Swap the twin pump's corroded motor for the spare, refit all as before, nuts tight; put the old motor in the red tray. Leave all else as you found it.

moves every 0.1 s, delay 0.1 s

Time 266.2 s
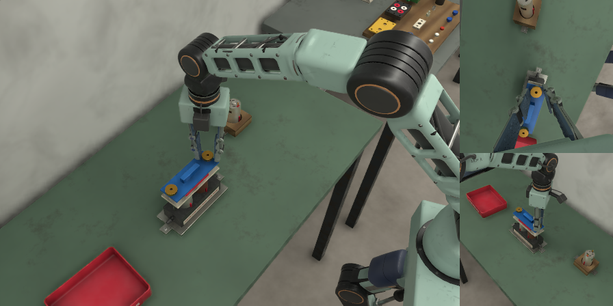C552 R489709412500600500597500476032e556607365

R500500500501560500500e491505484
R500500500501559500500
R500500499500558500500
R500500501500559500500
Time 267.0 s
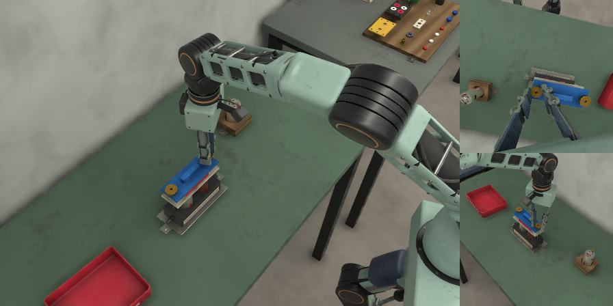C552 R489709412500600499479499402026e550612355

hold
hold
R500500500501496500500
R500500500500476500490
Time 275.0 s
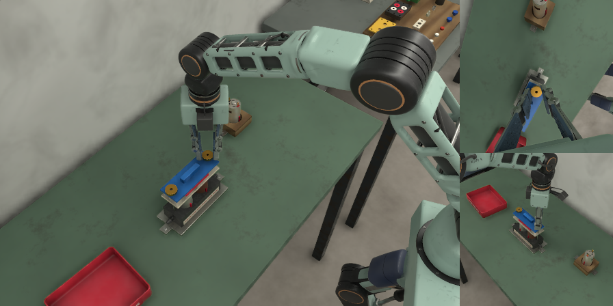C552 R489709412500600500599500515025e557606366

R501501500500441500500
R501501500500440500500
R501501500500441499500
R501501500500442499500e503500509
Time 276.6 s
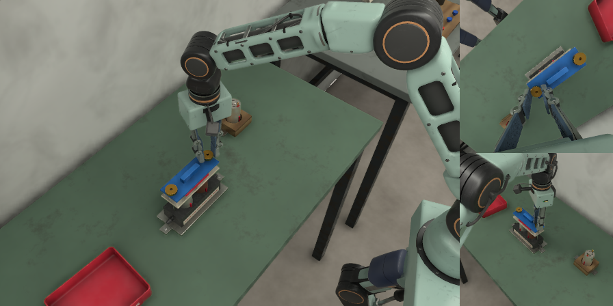C552 R489708412500600500417500444025e568606388

R500501500500477500500
hold
hold
R500501499500501500510
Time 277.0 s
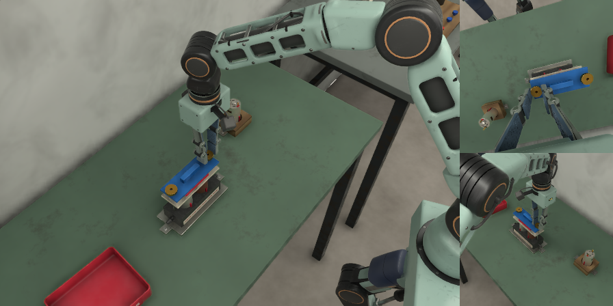C552 R489708412500600500438500421025e569607391

R500501499500501499508
hold
R500500500500500500500
R500500500500504501500
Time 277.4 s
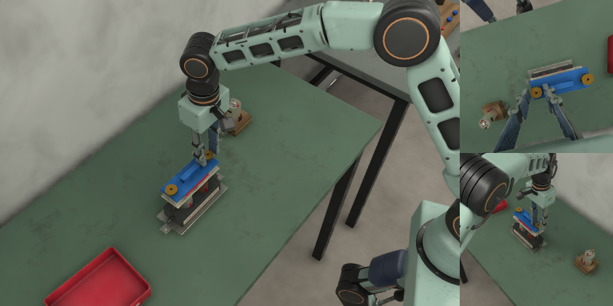C552 R489709412500600500438500422033e568608391

R500500500500525500500
R500500501500547500500
R499500500500557500500
R500500500500559500500
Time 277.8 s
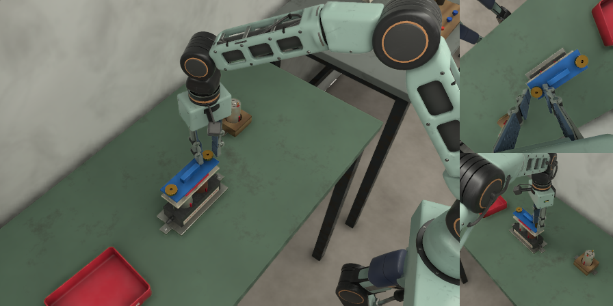C552 R489709412500600500409500458033e568607389

R500499500501560500500
R500499500501559500500
R500500500500559500500
R500501501500559500500
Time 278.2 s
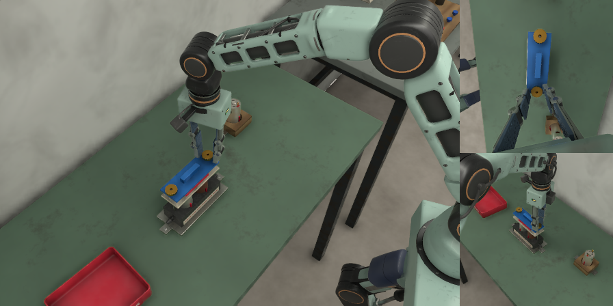C552 R489709412500600500411500546033e565605383

R500500500500559500500
R500499500500559500500
R500500500500559500500
R500500500500559500500
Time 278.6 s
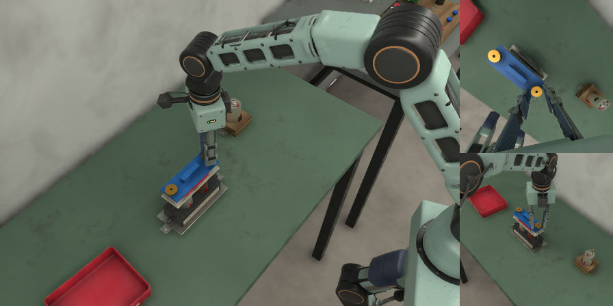C552 R489709412500600500480500598033e563605377

R500500500500559500500
R500500500500559500500
R500500500500559499500
R500500500500560499500
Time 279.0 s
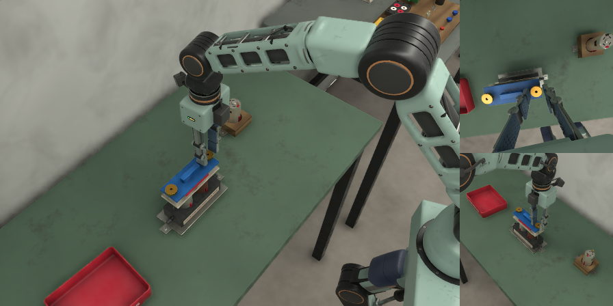C552 R489709412500600500564500577033e560605372

R500500500500559500500e492503484
R500500500501559500500
R500500500501559500500
R500500500500559500500
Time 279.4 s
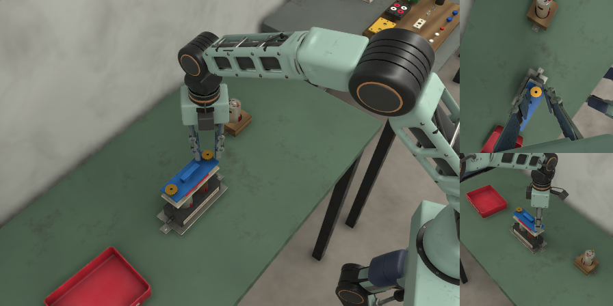C552 R489709412500600500600500498033e557607366

R500500500500559500500
R500500500500559500500
R500500500500558500500
R501500500501559500500
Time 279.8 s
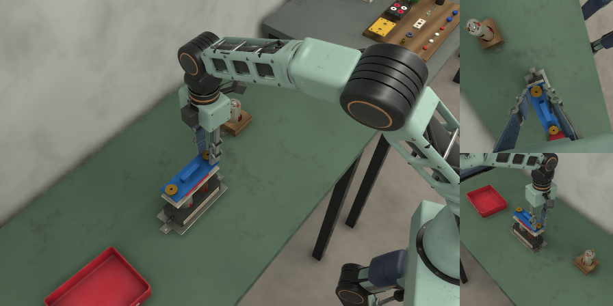C552 R489709412500600499561500420033e554609361

R500500500501559500500
R500500500500556500485
R500500501500535500500
hold
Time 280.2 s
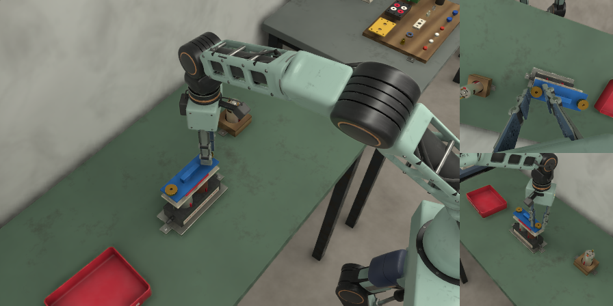C552 R489709412500600500483500402027e550612355

hold
R500500500500500500500
hold
R500500500500496500490
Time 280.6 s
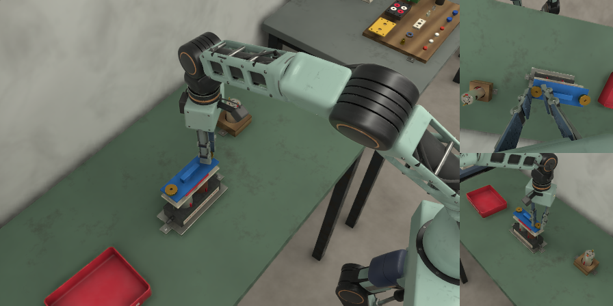C552 R489709412500600500478500402025e550612354

R500500500500475500500
R500500500500453500500
R500500500500443500500
R500500500500441500500
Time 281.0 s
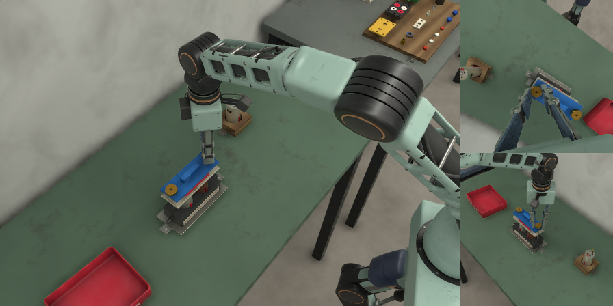C552 R489709412500600500526500403025e551610357

R500500500500440500500
R500500500500440500500
R500501500500442500500
R500501500500442500500
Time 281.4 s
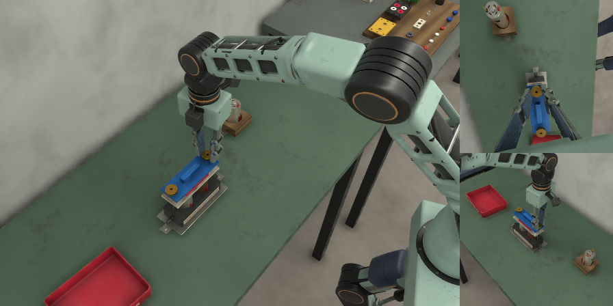C552 R489708412500600500592500461025e555608363

R501501499500441500500
R501501499500440500500
R501501499500441499500
R501501499500441499500
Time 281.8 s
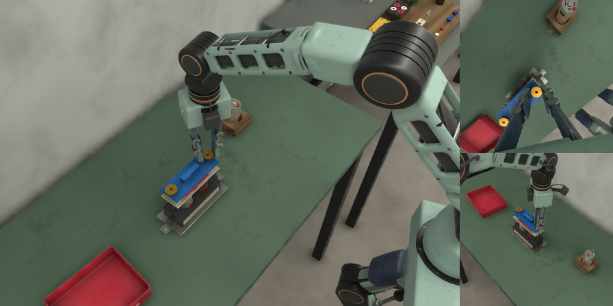C552 R489708412500600500588500547025e558606368

R501501499499441499500
R501501499500441499500
R501501499500441499500e504500509
R501501500500441499500
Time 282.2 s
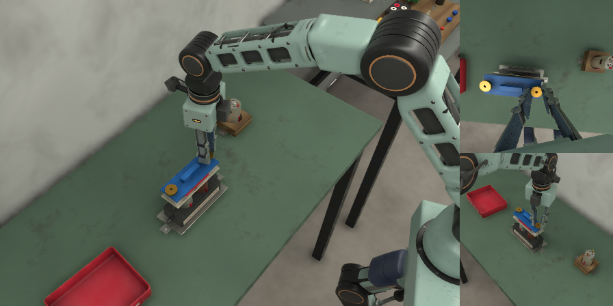C552 R489708412499600500519500598025e561605374

R501501500500441499500
R501501500500441499500
R501501500500441500500
R501500500500441500500
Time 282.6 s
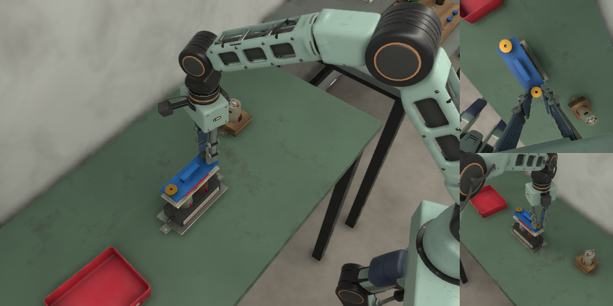C552 R489708412500600500435500576025e564605379

R501500500500442500500
R501499500500441500500
R500498500500441500500
R500497500500441500500
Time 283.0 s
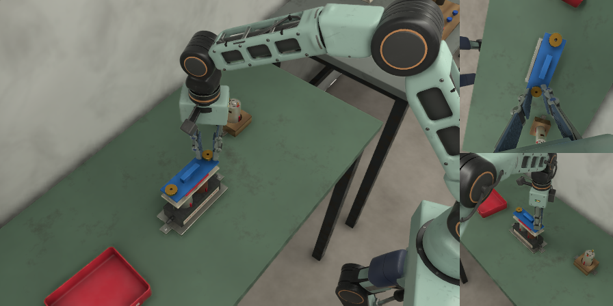C552 R489708412500600500400500496025e566606384

R500496500500442500500
R500495500500445500500
R500496500499465500500
hold
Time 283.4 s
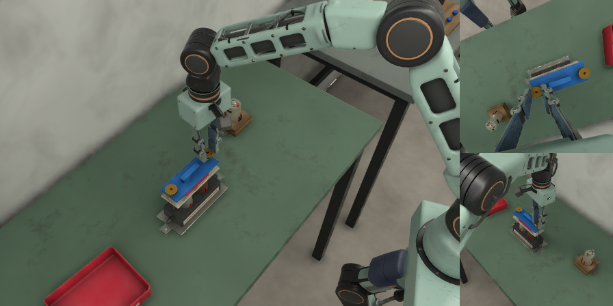C552 R489706412500600500434500424025e569607390

R500500500500498500500
hold
R500499500500502500500
R502493500500509500500
